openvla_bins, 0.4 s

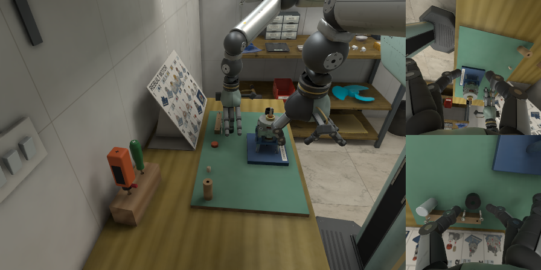R 109 -55 1030, 3 82 58, 4 58 -82, 48, tips 0 -33 145, 23 102 129, 0 32 147, -23 101 131. L 229 12 624, 4 70 71, -100 3 2, 46, tips 0 33 145, 23 -102 130, 0 -31 146, -23 -102 130. Base. Camera 1459, -4 -82 -58

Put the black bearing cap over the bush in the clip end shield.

128 129 129 128 128 127 98 128 128 128 128 128 128 128 128 128 128 128 128 128 128 128 128 128 128 93 128 128 128 128 128 128 128 128 128 128 128 128 128 128 128
